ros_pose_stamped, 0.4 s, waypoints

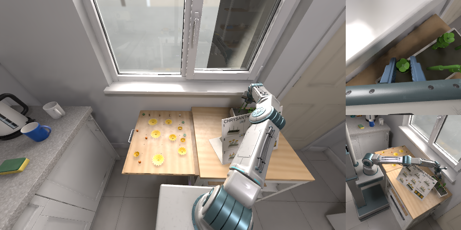R 794 -407 143, 47 -32 -82, -55 -83 1, 26. Base. Head 3 46. Camera 4 154 768, 70 3 -72, 5 -100 0
pose: {position: {x: 0.7942, y: -0.4072, z: 0.1428}, orientation: {x: 0.915, y: -0.273, z: 0.285, w: 0.091}}
gripper: {position: 0.0263}
base: {forward: 0.0000, left: 0.0000, turn_left: 0.000}
head: {pan: 0.049, tilt: 0.798}

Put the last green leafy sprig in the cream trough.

pose: {position: {x: 0.7941, y: -0.4068, z: 0.1335}, orientation: {x: 0.914, y: -0.273, z: 0.285, w: 0.090}}
gripper: {position: 0.0004}
base: {forward: 0.0001, left: 0.0000, turn_left: 0.000}
